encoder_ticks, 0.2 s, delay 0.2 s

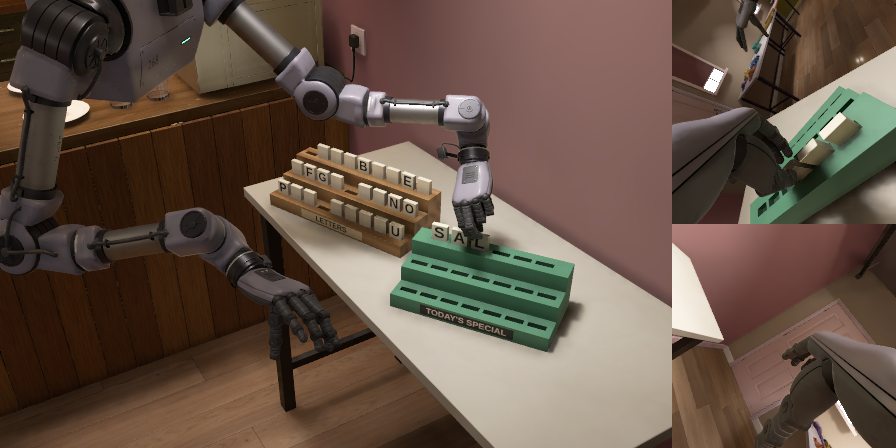R joints -22 16 126 145 50 -150, 422 -327 214, 38 -48 -79, 86 -13 49, 96, tips 15 -12 123, 26 105 124, 5 106 125, -16 106 122, -40 102 103. L joints 39 3 52 44 -82 -111, 624 181 149, 34 -8 -94, 17 99 -2, 17, tips 15 -31 125, 22 -63 126, 5 -62 125, -11 -41 64, -27 -38 58. Torso joints 645. Base. Camera 756 -1142 965, -27 81 -52, 96 29 -4
1797,2227,3481,3693,2615,343,96,15,-12,123,26,105,124,5,106,125,-16,106,122,-40,102,103,2493,2081,2639,2551,1114,789,17,15,-31,125,22,-63,126,5,-62,125,-11,-41,64,-27,-38,58,645,0,0,2048

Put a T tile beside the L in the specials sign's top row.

1797,2227,3481,3693,2615,343,96,15,-12,123,26,105,124,5,106,125,-16,106,122,-40,102,103,2254,2133,3038,2560,1160,1189,16,15,-30,125,21,-63,126,5,-62,125,-12,-40,65,-27,-38,59,645,0,0,2048
